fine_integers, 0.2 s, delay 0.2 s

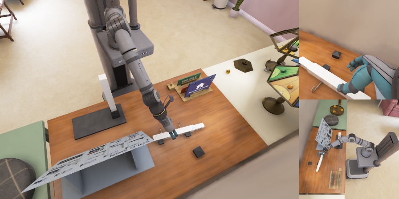R 682 10 800, 9 40 -91, 98 -22 0, 50, tips 13 8 104, 18 71 105, 3 71 105. Base. Camera 874 -246 1515, -47 28 -84, 48 88 2
68186,1042,80044,-22171,-17715,-4733,5034,1285,778,10428,1786,7068,10549,319,7074,10541,0,0,0

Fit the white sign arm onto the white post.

68220,1817,78536,-22170,-17717,-4755,4471,1285,1528,10378,1785,6728,10499,320,6883,10492,1,-6,0
